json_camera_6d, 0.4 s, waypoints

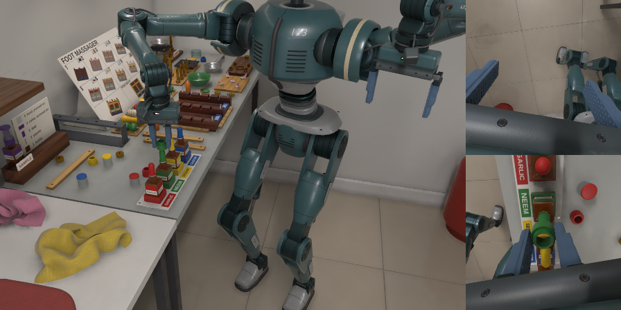R -203 -34 1179, -1 84 54, -100 -4 5, 29. L 354 -110 890, -1 85 53, -82 -31 48, 110. Base. Camera 753, 1 -84 -53
{"right": {"position": [-0.203, -0.034, 1.179], "rotation": [-0.065, 0.539, -0.840, -0.998, -0.043, 0.049], "gripper": 0.029}, "left": {"position": [0.354, -0.110, 0.890], "rotation": [-0.572, 0.434, -0.696, -0.821, -0.311, 0.480], "gripper": 0.110}, "base": [0.000, 0.000, 0.000]}

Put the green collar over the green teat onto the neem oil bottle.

{"right": {"position": [-0.206, -0.021, 1.186], "rotation": [-0.065, 0.540, -0.839, -0.998, -0.044, 0.050], "gripper": 0.024}, "left": {"position": [0.354, -0.110, 0.890], "rotation": [-0.572, 0.434, -0.696, -0.821, -0.310, 0.480], "gripper": 0.110}, "base": [0.000, 0.000, 0.000]}
